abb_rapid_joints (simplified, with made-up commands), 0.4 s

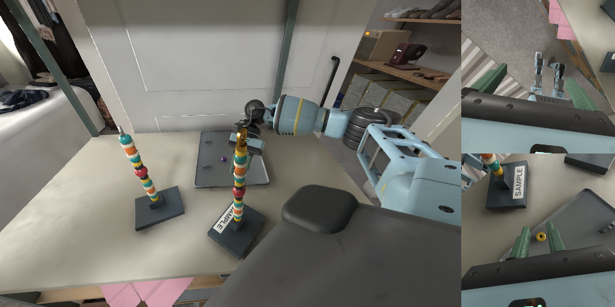R joints 99 69 -78 90 -54 86 -95, 450 -341 54, -25 63 -73, 93 37 0, 31. L joints 154 48 -85 128 129 -99 84, 318 181 287, 0 0 -100, 0 -100 0, 110. Torso joints 392. Base. Head -43 40. Camera 182 -58 465, 56 -52 -65, -68 -73 0
T_ROB_R: MoveAbsJ [98.7,69.1,-77.8,90.2,-53.8,86.4,-94.9], v10, fine, tool0;
T_ROB_R: g_MoveTo 30.5;
T_ROB_L: MoveAbsJ [153.7,47.6,-85.1,127.8,128.7,-98.8,84.4], v10, fine, tool0;
T_ROB_L: g_MoveTo 110.0;
Set_torso [392.4];
Set_base [0.0,0.0,0.0];
Set_head [-42.8,40.3];

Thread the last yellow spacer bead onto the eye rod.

T_ROB_R: MoveAbsJ [96.2,68.5,-78.3,88.7,-54.6,84.8,-97.5], v80, fine, tool0;
Set_base [-0.1,0.0,0.0];
Set_head [-42.6,40.3];
